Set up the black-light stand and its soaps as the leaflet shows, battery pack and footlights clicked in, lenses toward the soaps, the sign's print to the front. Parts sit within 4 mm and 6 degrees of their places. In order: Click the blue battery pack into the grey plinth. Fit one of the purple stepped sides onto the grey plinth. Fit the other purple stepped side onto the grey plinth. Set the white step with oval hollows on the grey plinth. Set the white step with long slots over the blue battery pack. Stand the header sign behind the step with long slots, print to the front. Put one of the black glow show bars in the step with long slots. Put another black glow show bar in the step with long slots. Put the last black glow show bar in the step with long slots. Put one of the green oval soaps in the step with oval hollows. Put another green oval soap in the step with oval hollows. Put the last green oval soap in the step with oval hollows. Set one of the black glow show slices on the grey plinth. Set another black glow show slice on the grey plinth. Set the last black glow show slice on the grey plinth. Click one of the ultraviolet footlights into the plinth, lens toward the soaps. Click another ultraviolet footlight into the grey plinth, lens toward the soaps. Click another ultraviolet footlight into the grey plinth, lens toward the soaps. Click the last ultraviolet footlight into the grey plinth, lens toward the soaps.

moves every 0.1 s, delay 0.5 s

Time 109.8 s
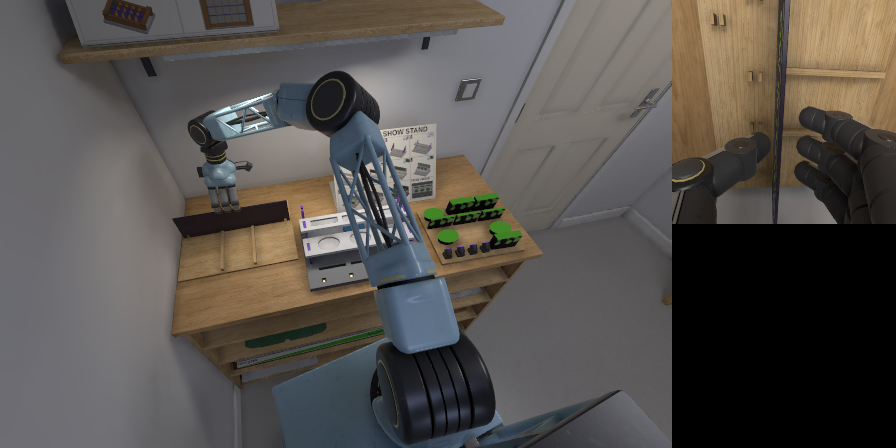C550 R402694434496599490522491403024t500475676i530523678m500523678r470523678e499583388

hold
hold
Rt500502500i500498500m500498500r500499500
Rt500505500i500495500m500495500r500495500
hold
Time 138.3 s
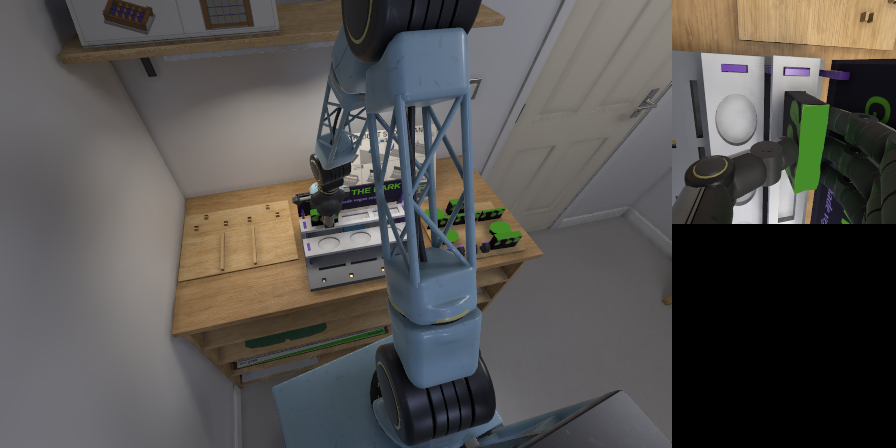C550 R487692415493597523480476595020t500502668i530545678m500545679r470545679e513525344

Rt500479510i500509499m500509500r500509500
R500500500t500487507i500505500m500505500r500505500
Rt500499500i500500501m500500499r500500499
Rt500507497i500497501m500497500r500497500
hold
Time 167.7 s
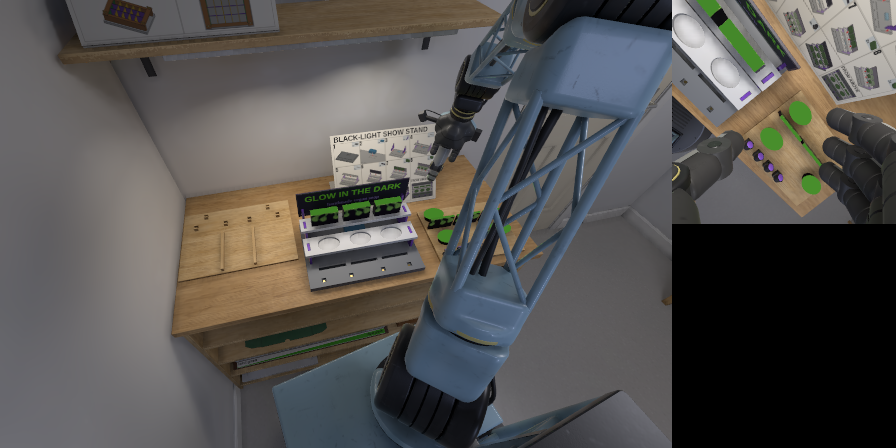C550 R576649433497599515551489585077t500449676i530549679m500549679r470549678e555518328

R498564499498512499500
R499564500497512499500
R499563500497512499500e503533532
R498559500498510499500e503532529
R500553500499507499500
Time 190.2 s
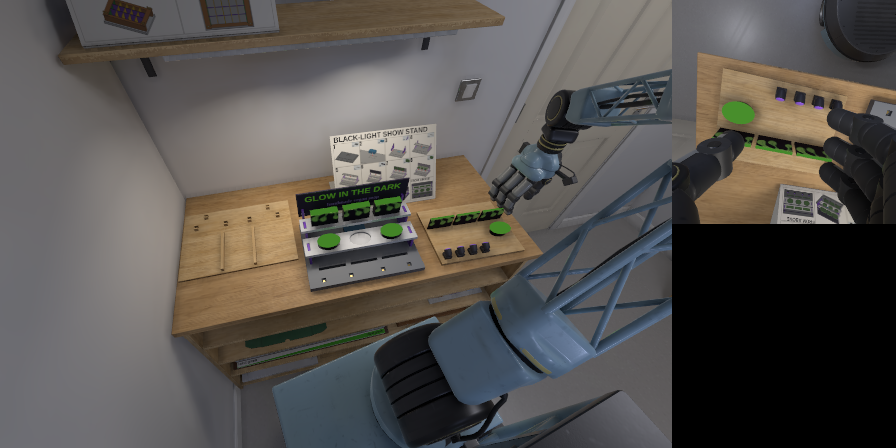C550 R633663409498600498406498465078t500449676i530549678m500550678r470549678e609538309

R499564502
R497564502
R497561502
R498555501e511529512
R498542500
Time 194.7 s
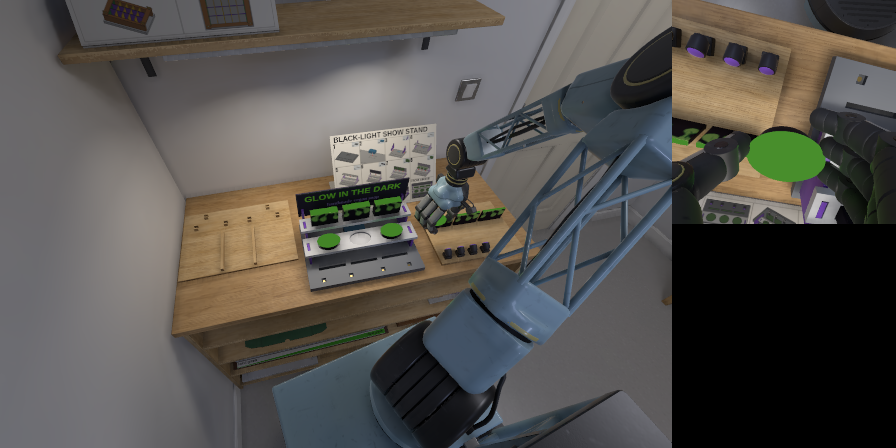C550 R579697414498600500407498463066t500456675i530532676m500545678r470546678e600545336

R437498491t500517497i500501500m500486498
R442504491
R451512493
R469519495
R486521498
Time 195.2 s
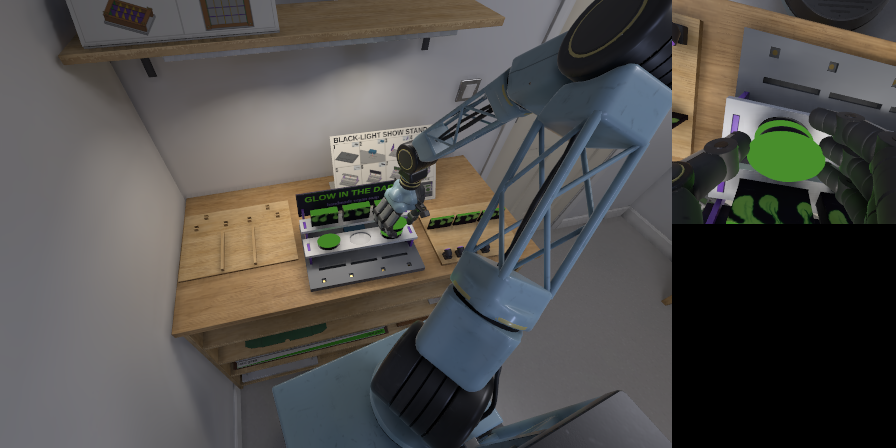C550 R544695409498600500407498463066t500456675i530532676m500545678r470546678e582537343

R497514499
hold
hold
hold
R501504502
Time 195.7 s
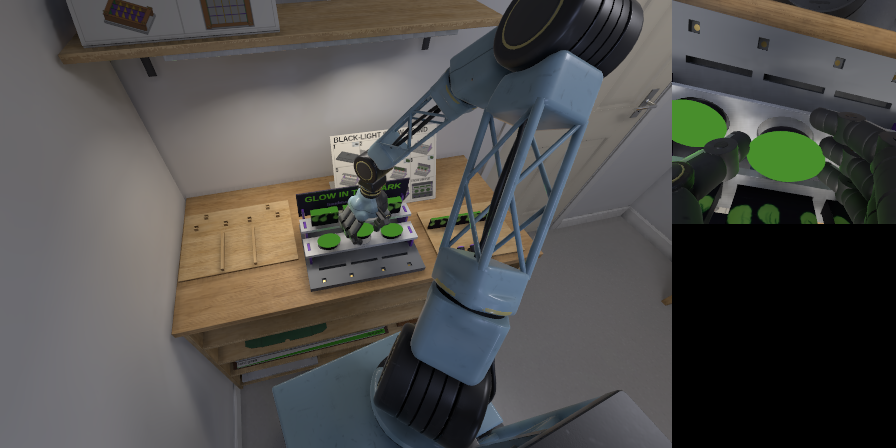C550 R519700406499600500407499463066t500456675i530532676m500545678r470546678e565537353

R501508503
R501509502
R501507500
R500504500
R499503500
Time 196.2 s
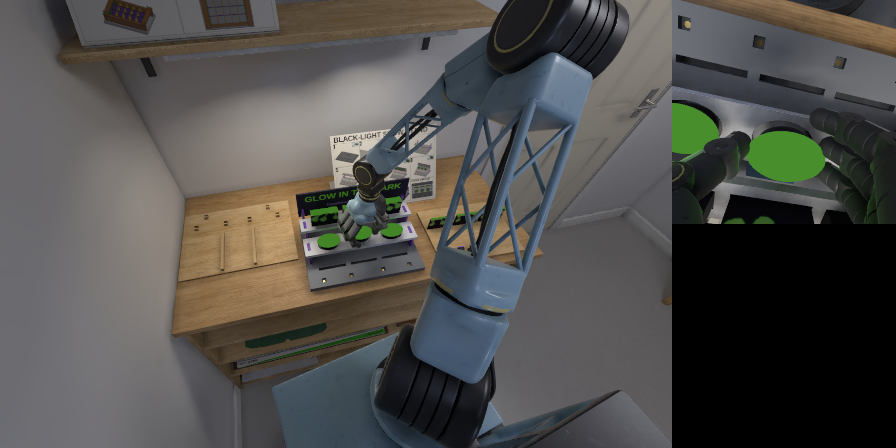C550 R519703406498600500407498463066t500456675i530532676m500545678r470546678e564539355

hold
hold
R501500500
hold
R500500500
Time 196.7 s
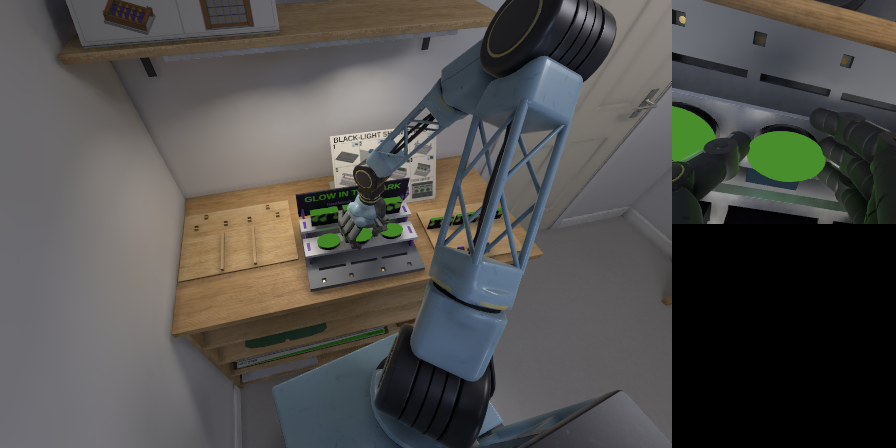C550 R519707407498600500407498463066t500456675i530532676m500545678r470546678e563542358

hold
Rt500513498i500499500m500489499r500488499
Rt500504500i500499500m500496500r500496500
Rt500499500i500501500m500501500r500501500
hold
Ri500502500m500501500r500501500
Rt500499500i500502500m500501500
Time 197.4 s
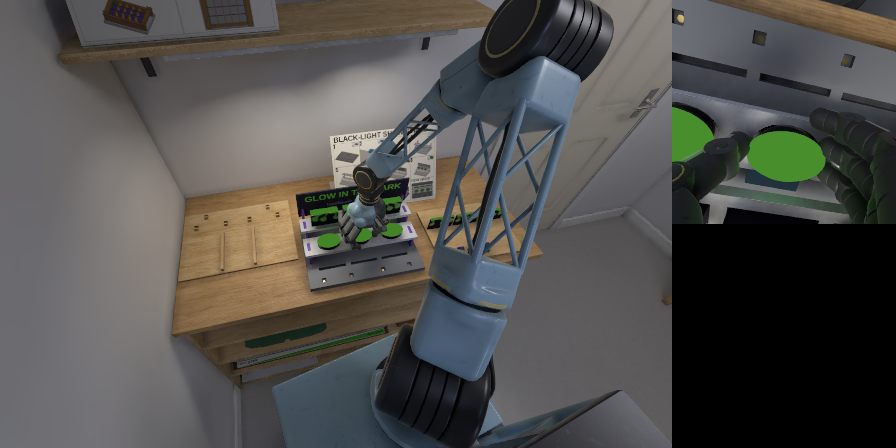C550 R519707407498600500407498463066t500456675i530532676m500545678r470546678e563542359

Rt500497500i500504500m500503500r500503500
Rt500494500i500509501m500506500r500506500
Rt500494500i500513501
Rt500496500i500512501m500502500r500502500
R500499500t500499500m500499500r500499500
R500494500m500498500r500497500
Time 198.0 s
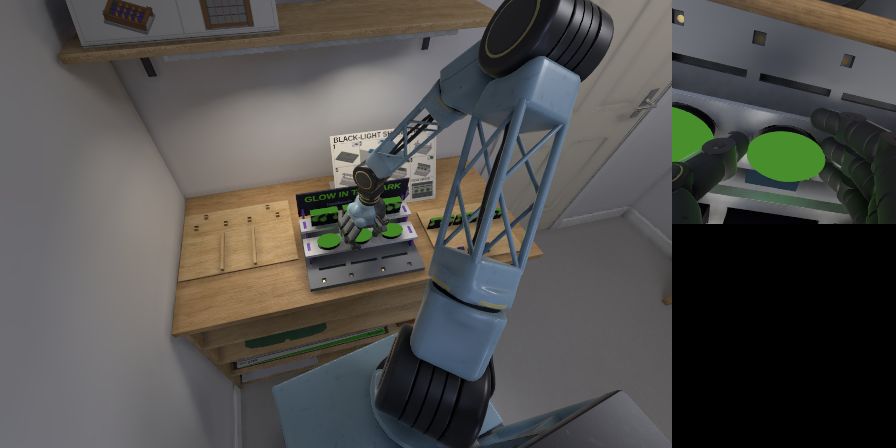C550 R519707407498600500407498463070t500454676i530534676m500547679r470548678e563542359

R500488500m500497500
R500481499r500497500
R499475499
R500473500
R500474500e508490484
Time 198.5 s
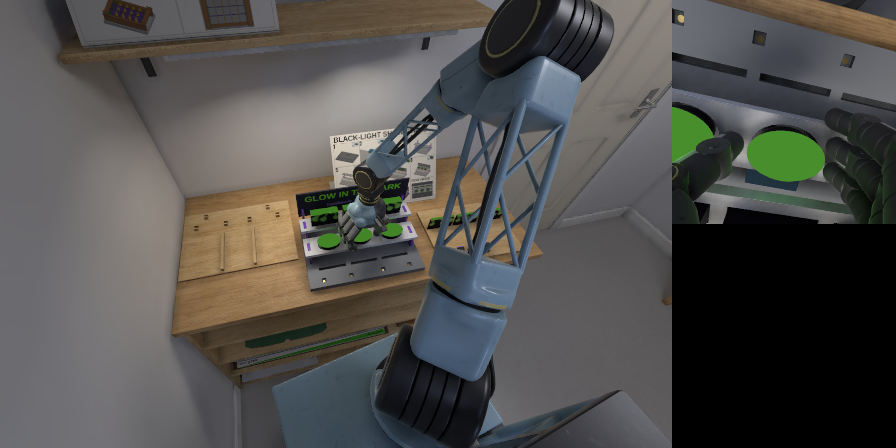C550 R519707407498600500407498463080t500448676i530548678m500552679r470553678e563542359

R500484500499500500500e507495490
hold
hold
hold
B499500499
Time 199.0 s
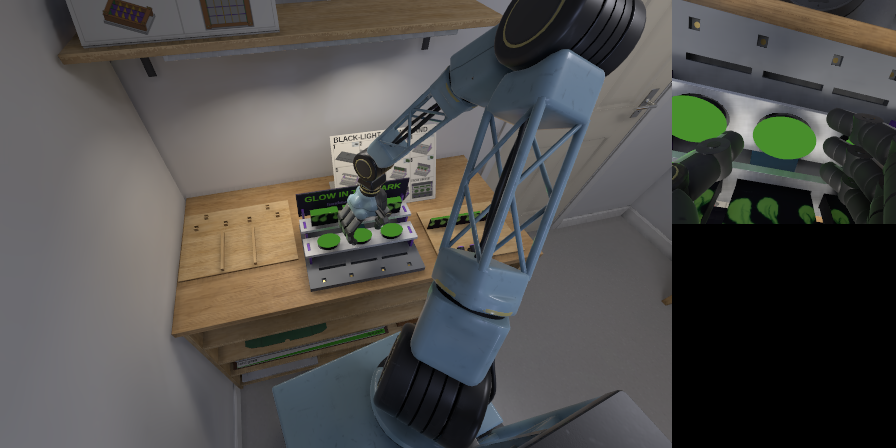C550 R519696407498600501407498463078t500448676i530549678m500549679r470550678e565536351

R500500500 B490500491
B476501476
B462501461
R504498498 B454502455
B454502455
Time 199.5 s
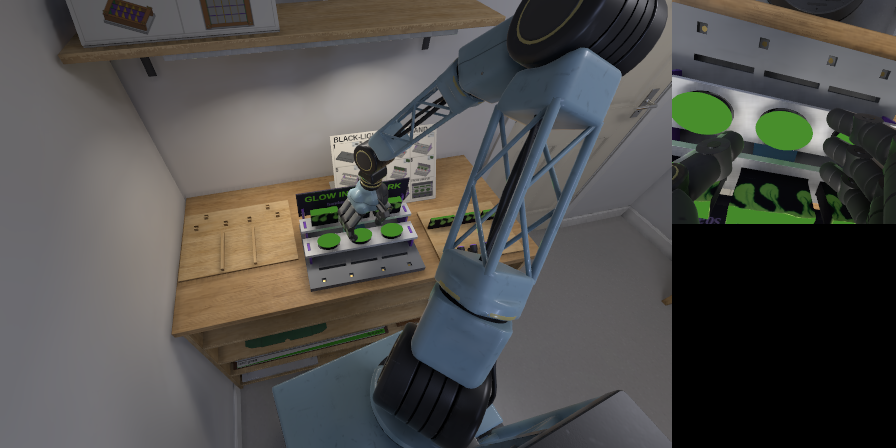C550 R519692407498600500407498463078t500448676i530549678m500549679r470550678e566534348

B464501464
B479501480
R497502502
R497502502
hold
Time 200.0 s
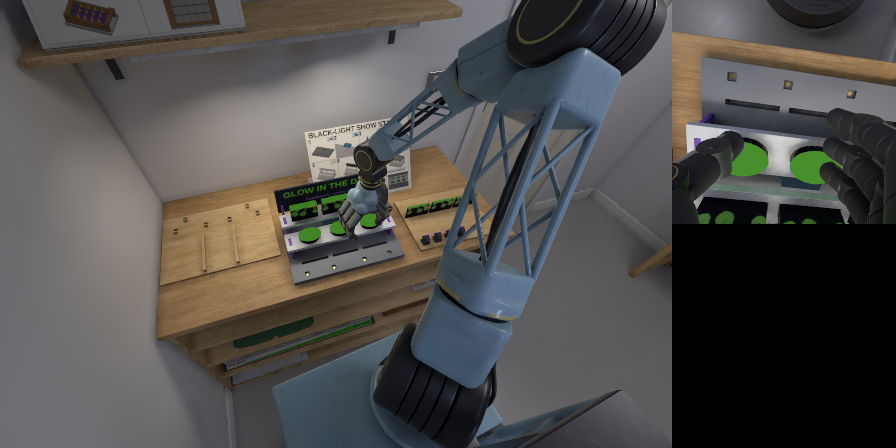C550 R519692407498600500407498463078t500448676i530549678m500549679r470550678e566534349

R500499499
hold
hold
R506495505500501500500
R515491512501504500500
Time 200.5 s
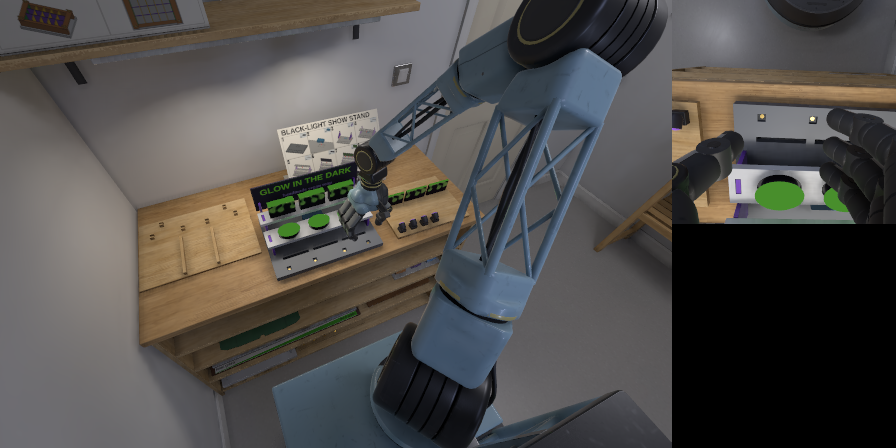C550 R519692407498600500407498463078t500448676i530549678m500549679r470550678e567534348

R527496523502511501500
R538503533503518502500
R544507538505523503500
R546507539506526503500
R546506538506528504500
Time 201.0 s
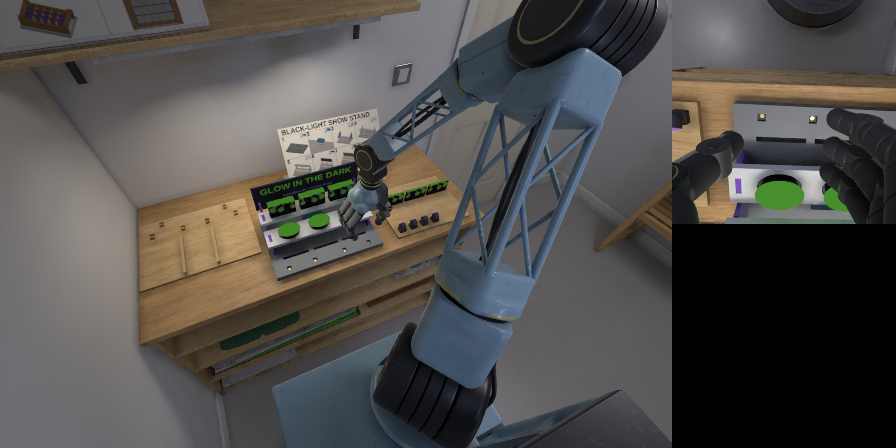C550 R520691407498600500407498463078t500448676i530549678m500549679r470550678e567534348

R547507539505528505500e519514505
R548507540505528505500e521516506
R547507539505528505500
R546507539505527506500
R546507540505527507500
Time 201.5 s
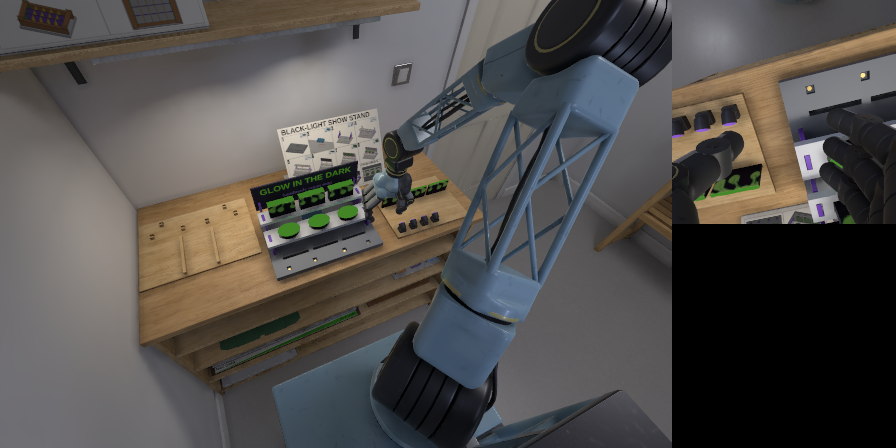C550 R540692424495600507400495497078t500448676i530549678m500549679r470550678e574538348

R547507540505527508500
R547507539505527509500
R547507539505527509500
R546507539504526509500
R543507537504522509500
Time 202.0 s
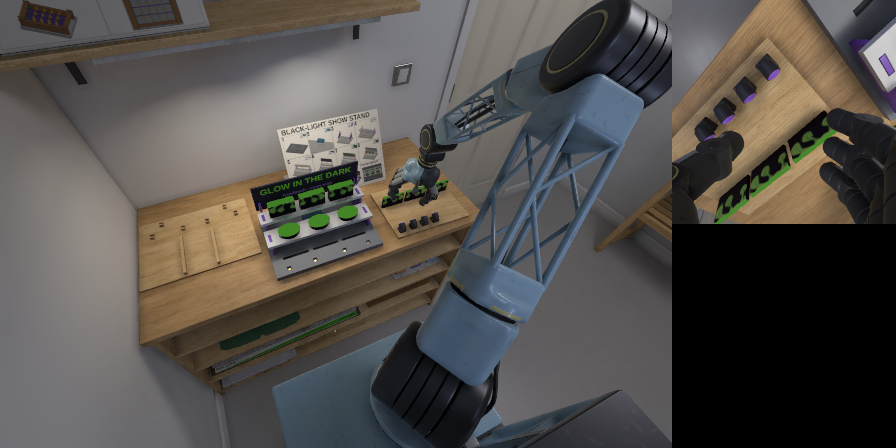C550 R566696446492598519413484546078t500448676i530549678m500549679r470550678e585547352

R538506533503517507500
R528506524502511504500
R517506516502506502500
R507505507
hold
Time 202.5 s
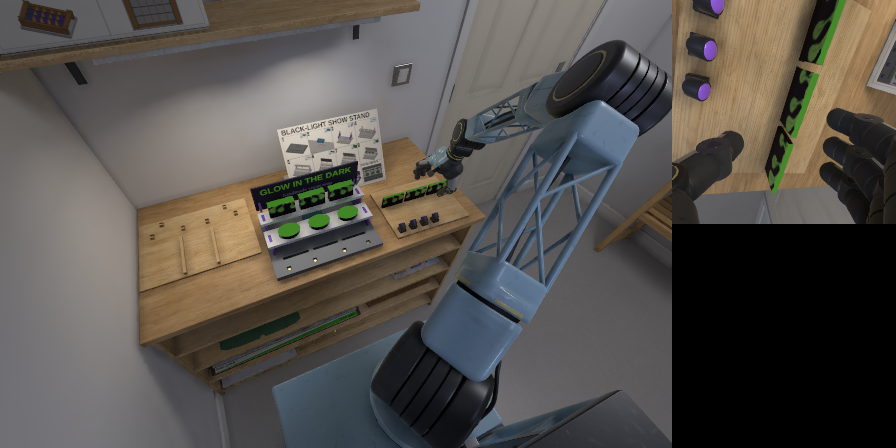C550 R591700467488594531450468580078t500448676i530549678m500549679r470550678e597561356

hold
hold
Rt500513500i500489501m500489500r500489500
Rt500515502m500487500r500488500
Rt500517501i500489501m500487500r500488500
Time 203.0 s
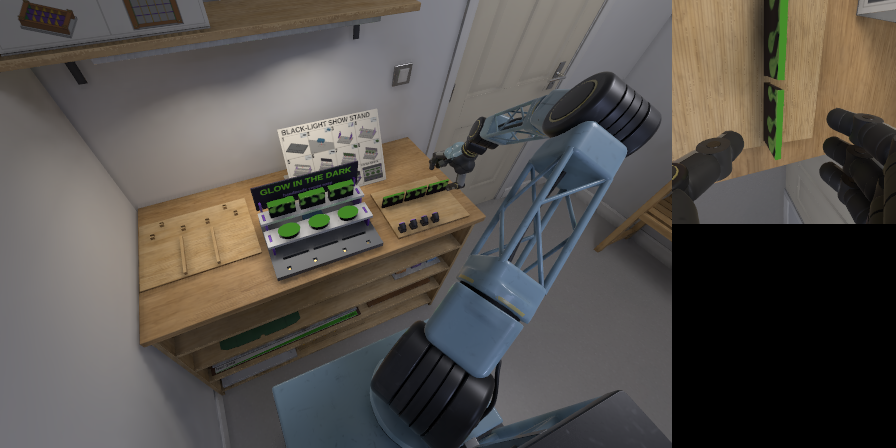C550 R605703478487592536468462587078t500448676i530549678m500549679r470550678e603572360

Rt500517500i500489500m500488500r500489500
Rt500518499i500490500m500490500r500490500
Rt500518498m500494499
Rt500518497
Rt500518497
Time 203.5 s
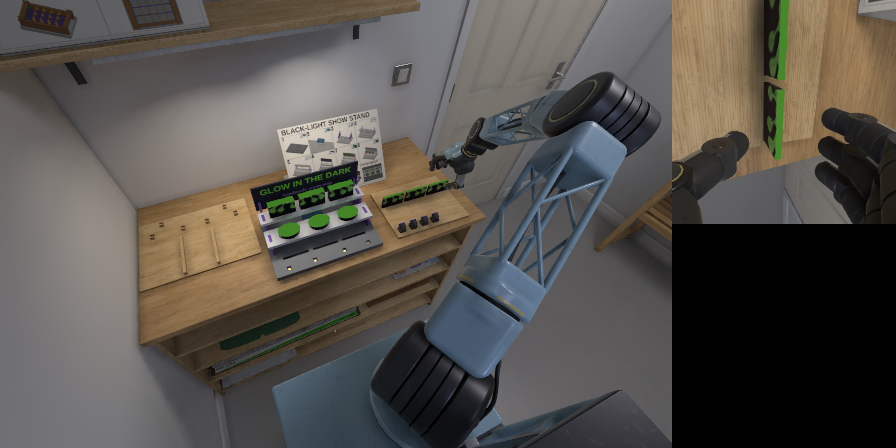C550 R604703478487592536468461586062t500456676i530541678m500542679r470542678e602572360

Rt500513497
hold
hold
hold
R500507500
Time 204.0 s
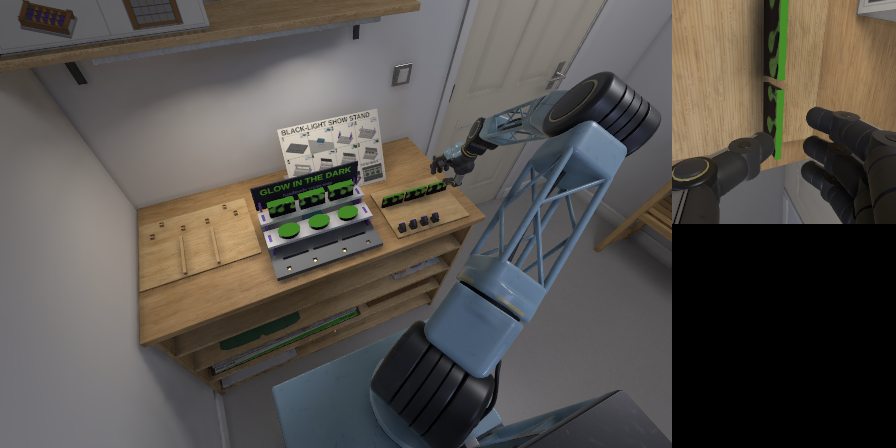C550 R604703478487592536468461586025t500481675i530529678m500529678r470530678e602572360

R500515499
R500522499
R500523500
R499521500
R499517500
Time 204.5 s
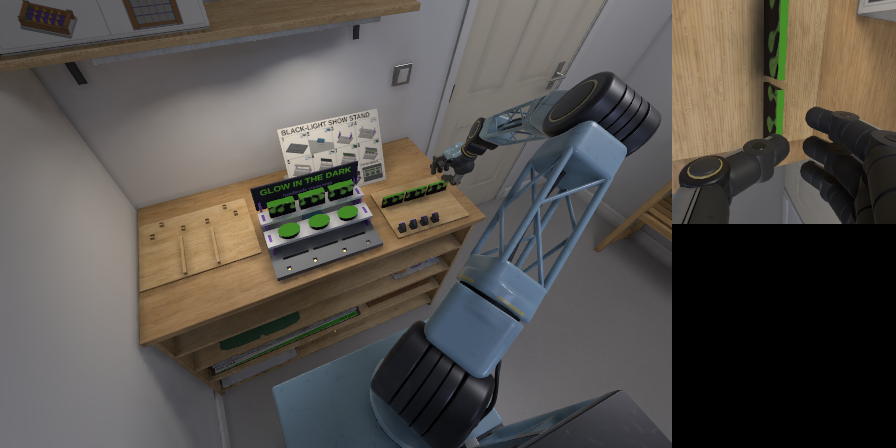C550 R604703478487592536468461586012t500493673i530529678m500529678r470529678e602572360

R500509500501500500500
hold
hold
hold
Rt500510494i500496500m500496501r500495500
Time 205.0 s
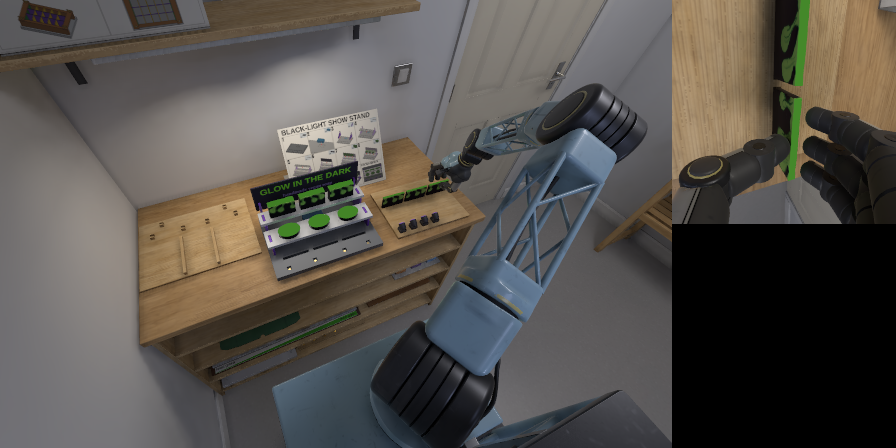C550 R604714478487592536468462587012t500493673i530529678m500529678r470529678e604579363

Rt500512493
Rm500496500
Rt500510493i500497499m500497499r500497499
Rt500511493i500494498m500495498r500495498
Rt500513493i500492498m500493498r500493498
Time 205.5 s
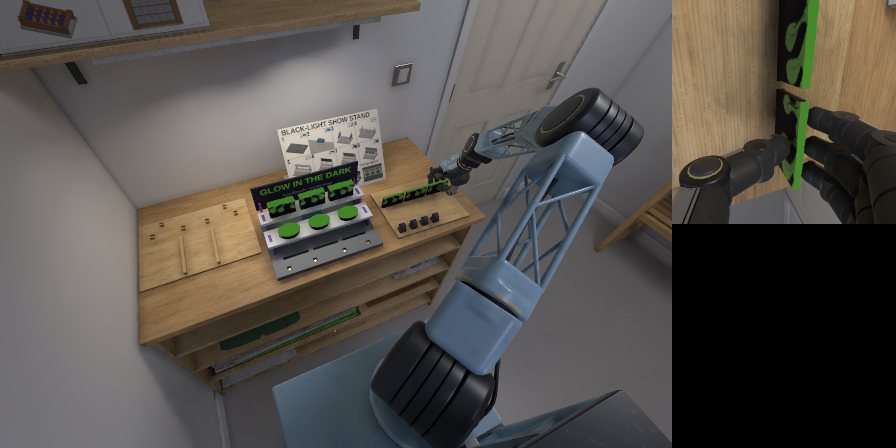C550 R605716478487592537468461586012t500494673i530529678m500529678r470529678e604580363

Rt500514492i500490497m500491497r500491497
Rt500515493i500489497m500489497r500489497
Ri500487496m500487496r500487496
hold
hold
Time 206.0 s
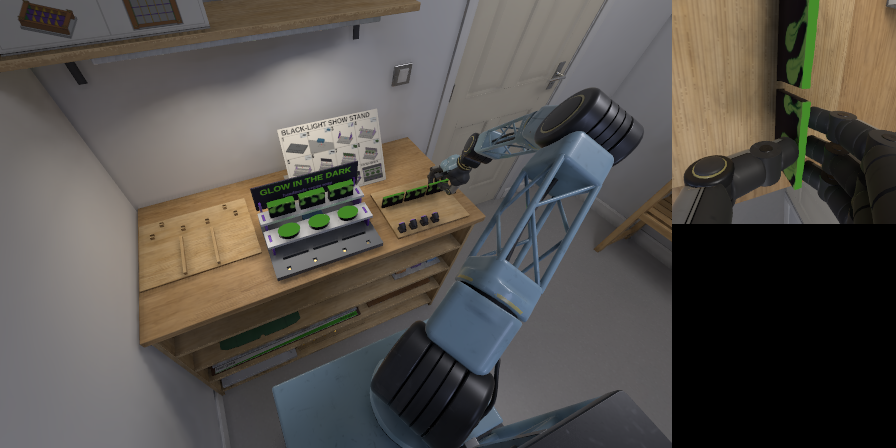C550 R604716478487592537468461586002t500502668i530527678m500527678r470527678e604580363

R500485500t500502496i500497499m500497499r500497499
R499468500i500495499m500495499r500495499e498481490
R495452497t500502495i500493498m500493498r500492498e495470485
R489448492t500504495i500491498m500490498r500490498e491463482
R473464480t500507495i500490497m500489497r500489497
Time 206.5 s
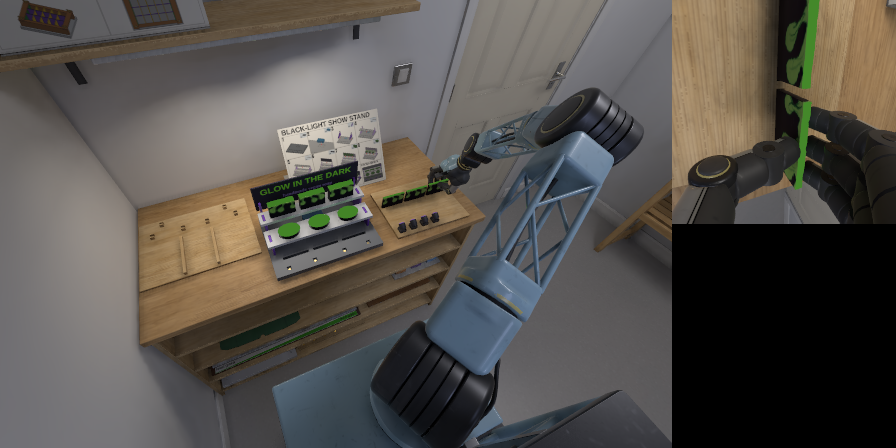C550 R605716478487592537468461586001t500503669i530527679m500527678r470527678e604580363

R455485467t500509495i500490497
R446497461501500501500
R446499460502499501500
R448500460
R447500461
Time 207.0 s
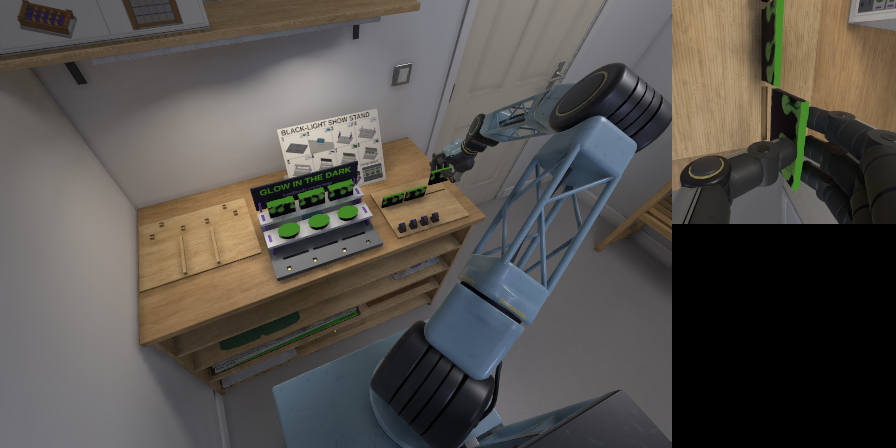C550 R601696476487592537468461586002t500500667i530525678m500524678r470524678e602568357

R446500461
R446500461
R447500461500499501500
R446500461502499502500
R447500460503499502500
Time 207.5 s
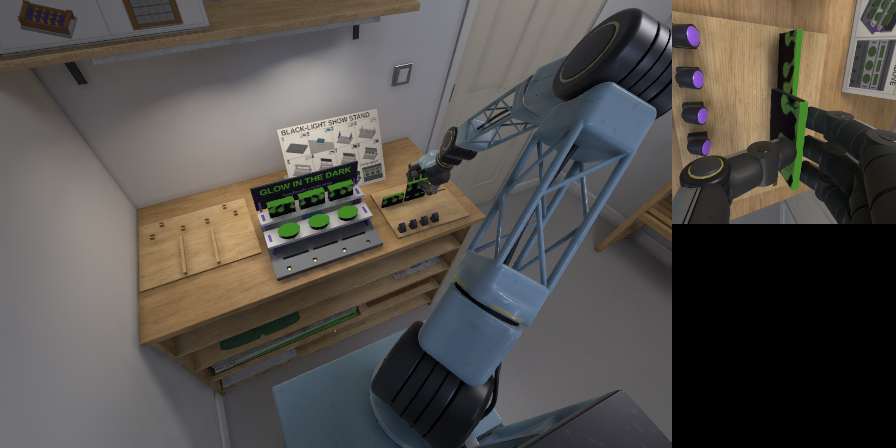C550 R572695455486591540468458585001t500499667i530524678m500524678r470524678e589548350

R447500460502498501500
R447500462
R450502464e464489499
R461516471e474503512
R475532481e482517528
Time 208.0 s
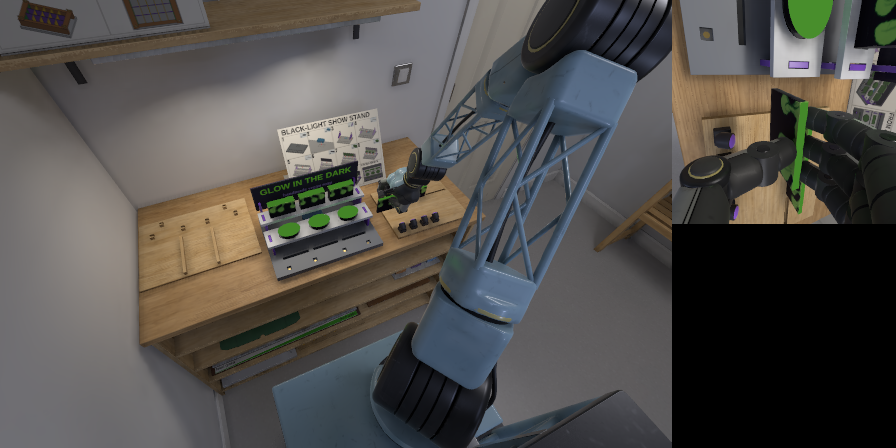C550 R543695434484589542468455583001t500499667i530524678m500524678r470524678e571535347

R487536492e492524532
R495530497e500522526
R500516498500500501500e502514514
Re501505505
hold
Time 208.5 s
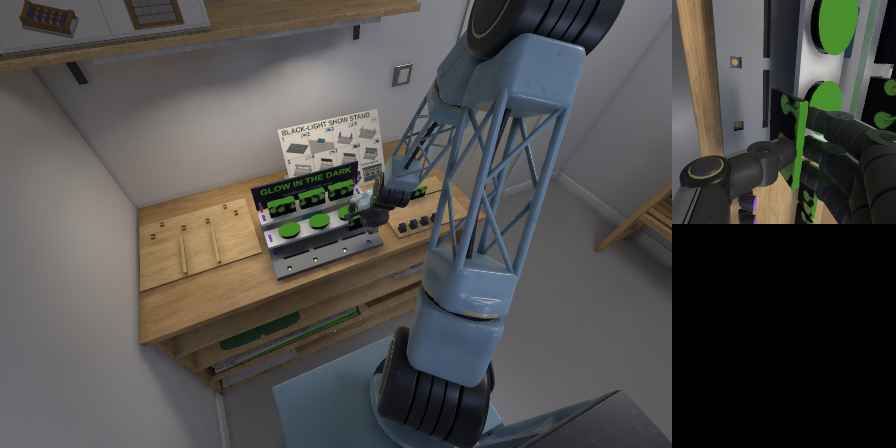C550 R518699417483589543467454582001t500499667i530524678m500524678r470524678e551529349

hold
R498502504502500500500
R497503507504500500500
R497503507
R498501506
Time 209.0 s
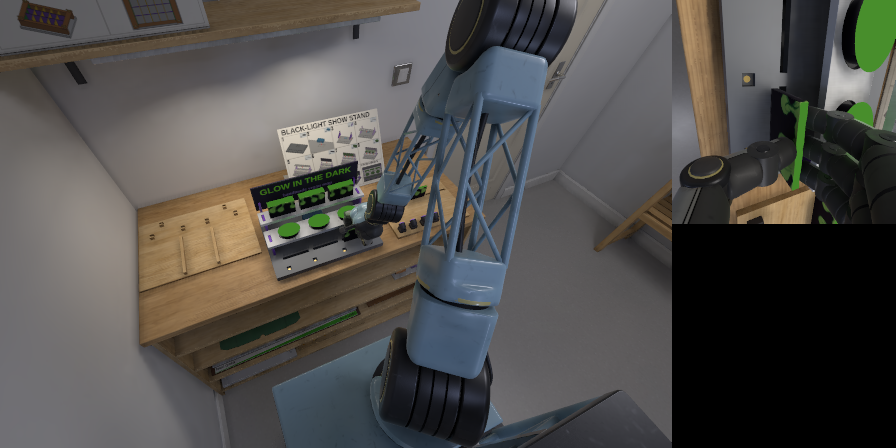C550 R516710415482589543467454582001t500499667i530524678m500524678r470524678e550538359

R499500503
R499500501
hold
hold
hold
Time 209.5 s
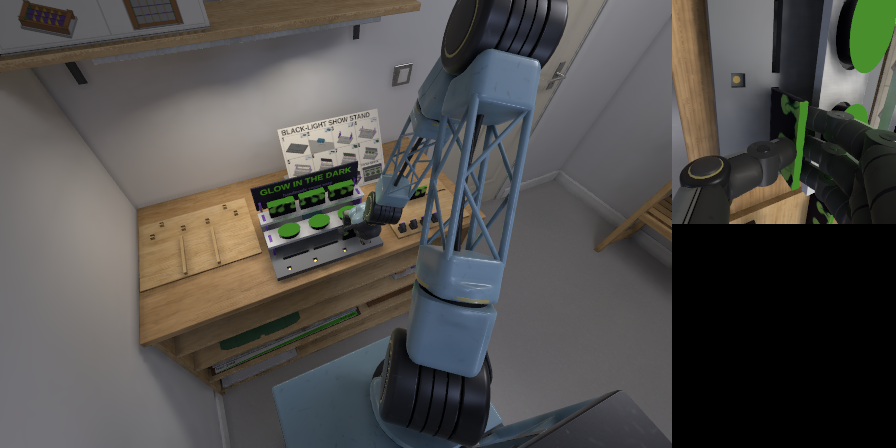C550 R515711417482587546467451581001t500499667i530524678m500524678r470524678e549540361

R501501500
hold
R500502500
R500502500
R500502500
R500502500
R500503499
R500504499
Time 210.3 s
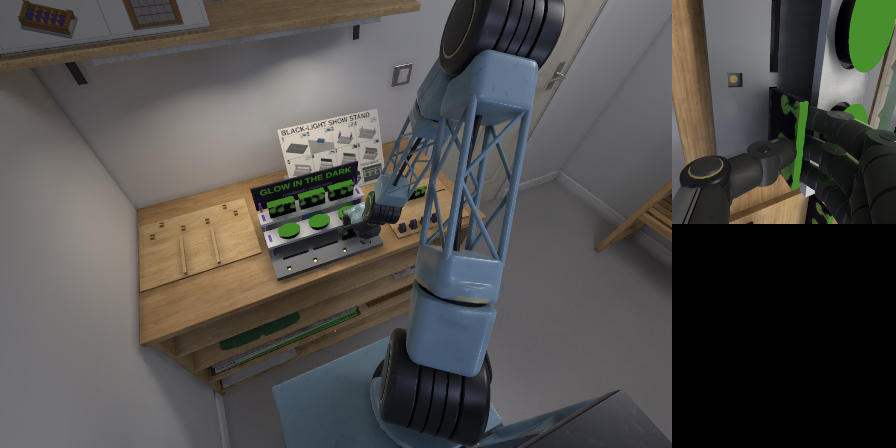C550 R514712418483587546467451581001t500499667i530524678m500524678r470524678e549541362

R500504500
R500504500
R500504499
R500503499
R500502500
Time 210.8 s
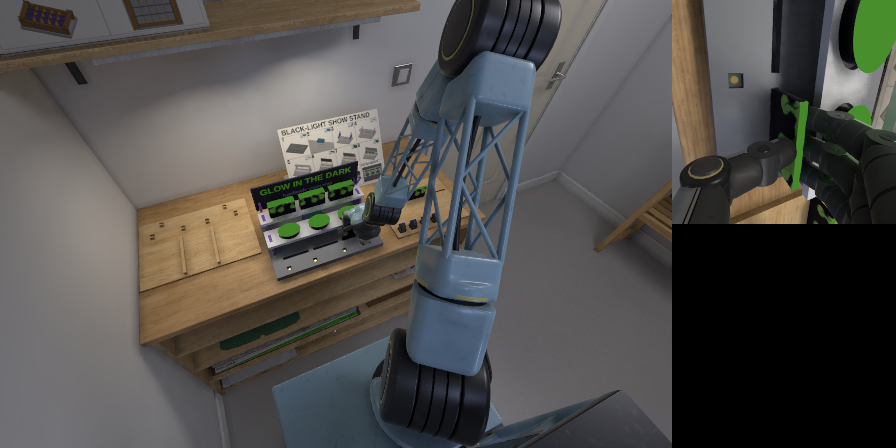C550 R514713418483587546467451581001t500499667i530524678m500524678r470524678e549542363

hold
hold
Rt500492507i500505500m500505500r500505500
Rt500493507i500509500m500509500r500509500
Rt500492506i500509499m500509499r500509499
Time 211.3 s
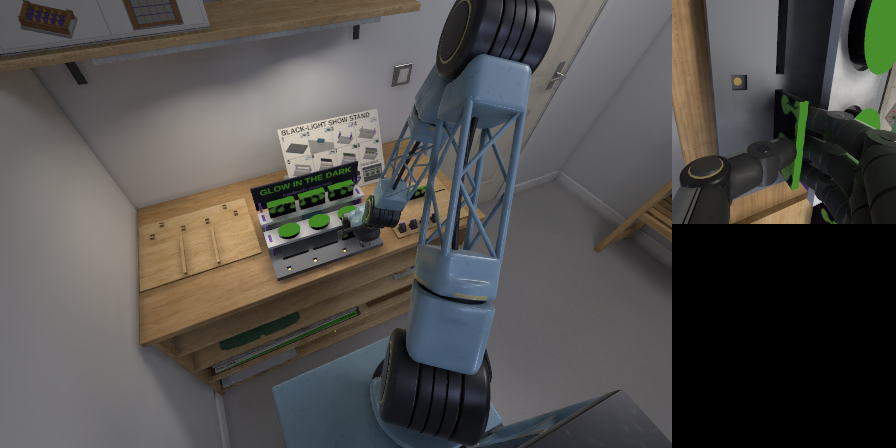C550 R514715418483587546467451581001t500499667i530524678m500524678r470524678e549544365

Rt500492506i500505500m500505500r500505500
Rt500498501i500499500m500499500r500499500
Rt500501500i500496501m500496501r500496501
R500500500t500503497
Rm500498500r500498500
Ri500499500
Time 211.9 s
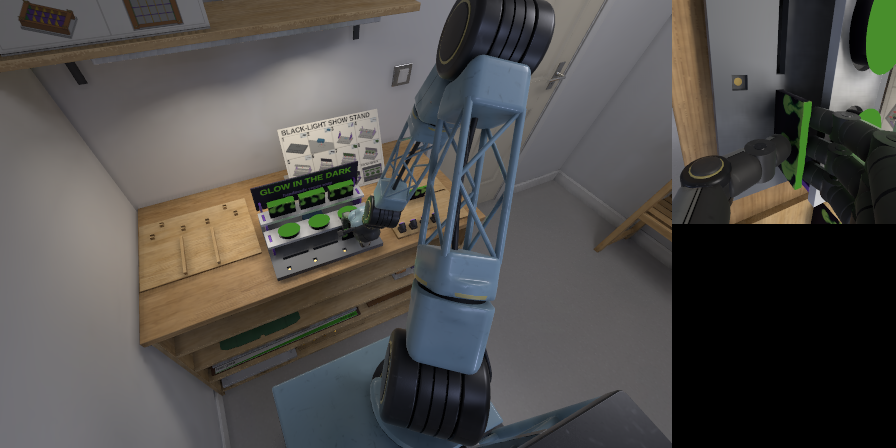C550 R514716418482587546467451581014t500494673i530531678m500531678r470531678e549544365

Rt500501500
hold
hold
R503487502
R507474506
